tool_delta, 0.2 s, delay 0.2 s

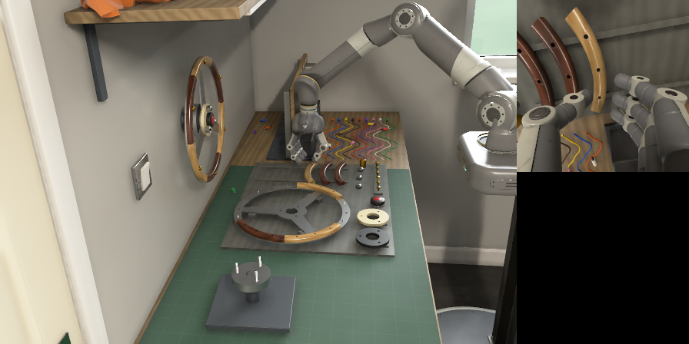R 138 810 1821, -2 100 1, -93 -3 37, 29, tips 0 -27 176, 30 25 178, 0 25 178, -30 25 178. Base. Camera 879, -2 43 90, 100 6 0

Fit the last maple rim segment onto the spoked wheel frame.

R499498518500500499499t500500500i500500500m500500500r500500500 B500500500
